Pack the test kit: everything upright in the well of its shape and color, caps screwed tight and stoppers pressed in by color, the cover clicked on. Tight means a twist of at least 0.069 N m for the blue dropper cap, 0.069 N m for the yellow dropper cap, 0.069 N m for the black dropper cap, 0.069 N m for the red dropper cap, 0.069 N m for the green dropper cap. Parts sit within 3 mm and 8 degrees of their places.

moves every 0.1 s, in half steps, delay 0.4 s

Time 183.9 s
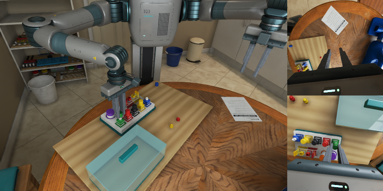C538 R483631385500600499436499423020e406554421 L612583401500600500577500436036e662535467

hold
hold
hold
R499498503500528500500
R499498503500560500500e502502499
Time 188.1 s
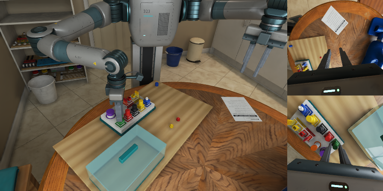C538 R483634385501600500507500400029e406564422 L612583401500600500577500436036e662535467

R498498501500346500500
R500498500500346500500
R501498502500346500500
R501498502500346500500e505492496
R499498503500346500500
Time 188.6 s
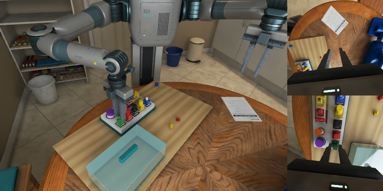C538 R483634385500600500581500441029e406562421 L612583401500600500577500436036e662535467

R499498503500344500500
R499498503500344500500
R501498502500346500500e507490495
R501498502500346500500
R501498502500346500500
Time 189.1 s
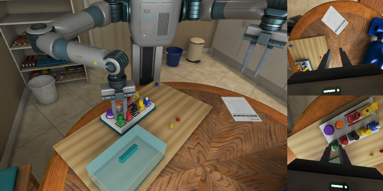C538 R483634385500600500593500536029e406560421 L612583401500600500577500436036e662535467

R499498503500346500500
R499498503500346500500e505490496
R499498503500348500500
R499498503500362500500
R501496502500384500481
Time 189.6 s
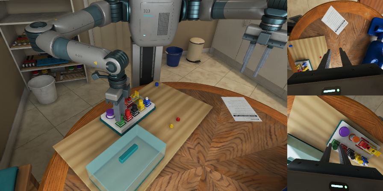C538 R483634385500600500518500598029e406559421 L612583401500600500577500436036e662535467

R499498503500422500500
hold
hold
hold
hold
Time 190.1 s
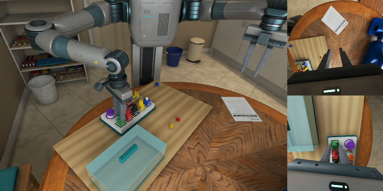C538 R483634385499600500431500572022e406557421 L612583401500600500577500436036e662535467

hold
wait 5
R499500503500526500500
R499500503500556500500
R499500503500594500500
R499500503500622500500e504506499
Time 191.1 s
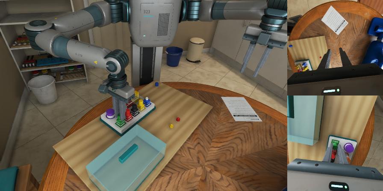C538 R483634385500600500419500558020e406557421 L612583401500600500577500436036e662535467

R498500501500642500500
R498500501500650500500
R498500501500654500500e504508499
R499500503501654502500
R499500503501654502500
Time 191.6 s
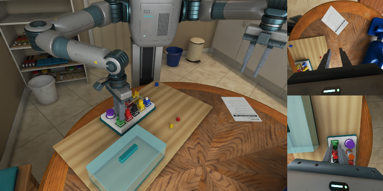C538 R483634385500600500446500584020e406558421 L612583401500600500577500436036e662535467

R499500503501654502500e502508499
R499500503500654500500
R499500503500654500500
R499500503500654500500e502506499
R499500503500654500500
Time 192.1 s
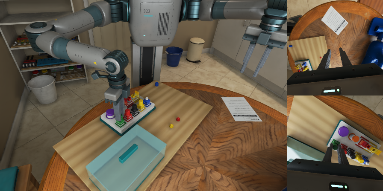C538 R483634385500600501541500591020e406559421 L612583401500600500577500436036e662535467

R499500503501654502500
R499500503501656502500
R499500503501656502500e504508499
R499500503500656500500
R497500503500654500500
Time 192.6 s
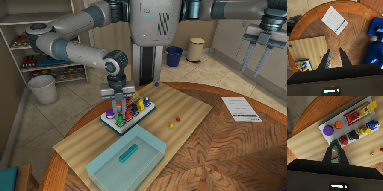C538 R483634385501600500599499514020e406561421 L612583401500600500577500436036e662535467

R497500503500650500500
R497500503501636502500e504508499
R499500503501614502514
R499500503501578502509
R501498502500544500500
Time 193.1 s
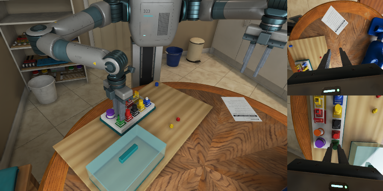C538 R483634385501600500564499423020e405562422 L612583401500600500577500436036e662535467

hold
R501496502500502500500
R501498502500474500500
R500498500500444500500
R498498501500408500500
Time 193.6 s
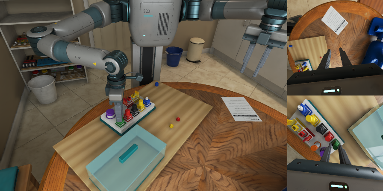C538 R483634385501600500499500400029e405564422 L612583401500600500577500436036e662535467

R499498503500380500500e503490497
R499498503500362500500
R501498502500352500500
R501498502500348500500
R501498502500348500500e505492496
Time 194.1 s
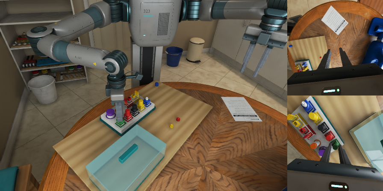C538 R483634385501600500519500402029e406564422 L612583401500600500577500436036e662535467

R499498503500348500500
R499498503500348500500
R499498503500346500500
R501498502500346500500e505494496
R500498500500346500500
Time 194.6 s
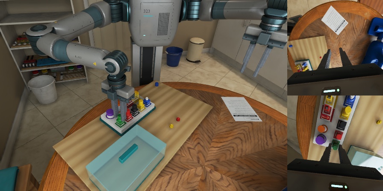C538 R483634385501600500590500457029e406562422 L612583401500600500577500436036e662535467

R500498500500346500500
R499498503500348500500e505490496
R499498503500348500500
R499498503500348500500
R499498503500346500500
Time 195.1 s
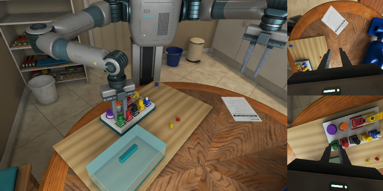C538 R483634385500600500585500553029e406560421 L612583401500600500577500436036e662535467

R499498503500346500500e507490495
R501498502500350500500
R501498502500364500500
R501498502500386500481
R499498503500424500500
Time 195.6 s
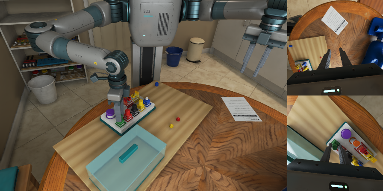C538 R483634385500600500501500600029e406559421 L612583401500600500577500436036e662535467

R498498501500458500500
hold
hold
hold
hold
